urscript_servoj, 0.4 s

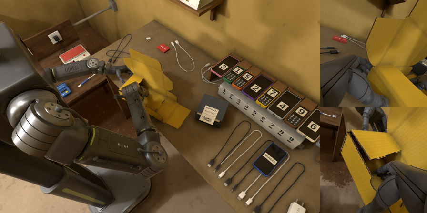R joints 30 30 -70 110 26 -66 31, 379 -8 872, -13 -7 -99, 74 66 -14, 81, tips 14 -7 103, 18 88 104, 3 91 105, -10 89 102, -23 88 86. L joints -12 28 -13 100 91 -31 0, 425 125 905, 6 -91 -41, -100 -7 0, 63, tips 13 -1 105, 18 -77 105, 3 -77 106, -10 -77 102, -23 -77 91. Torso joints 849. Base. Camera 167 -533 1668, 29 46 -84, 76 -64 -9
servoj([0.5243, 0.5186, -1.2198, 1.9156, 0.4459, -1.1478, 0.5356]) # right
rq_move(0) # right
set_thumb([0.014, -0.007, 0.103]) # right
set_index([0.018, 0.088, 0.104]) # right
set_middle([0.003, 0.091, 0.105]) # right
set_ring([-0.010, 0.089, 0.102]) # right
set_little([-0.023, 0.088, 0.086]) # right
servoj([-0.2096, 0.4921, -0.2268, 1.7482, 1.5909, -0.5399, 0.0053]) # left
rq_move(55) # left
set_thumb([0.013, -0.001, 0.105]) # left
set_index([0.018, -0.077, 0.105]) # left
set_middle([0.003, -0.077, 0.106]) # left
set_ring([-0.010, -0.077, 0.102]) # left
set_little([-0.023, -0.077, 0.091]) # left
set_torso([0.849])
set_base([0.000, 0.000, 0.0000])

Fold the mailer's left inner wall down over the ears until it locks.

servoj([0.5303, 0.5035, -1.2280, 1.8712, 0.4832, -1.1798, 0.5283]) # right
rq_move(61) # right
set_thumb([0.013, -0.006, 0.103]) # right
set_index([0.018, 0.089, 0.105]) # right
set_middle([0.002, 0.063, 0.107]) # right
servoj([-0.2108, 0.4841, -0.2320, 1.7507, 1.5771, -0.5250, 0.0203]) # left
rq_move(122) # left
set_thumb([0.013, -0.014, 0.105]) # left
set_index([0.017, -0.073, 0.105]) # left
set_middle([0.003, -0.075, 0.105]) # left
set_ring([-0.010, -0.073, 0.102]) # left
set_little([-0.023, -0.075, 0.092]) # left
set_torso([0.848])
set_base([0.000, 0.000, -0.0002])
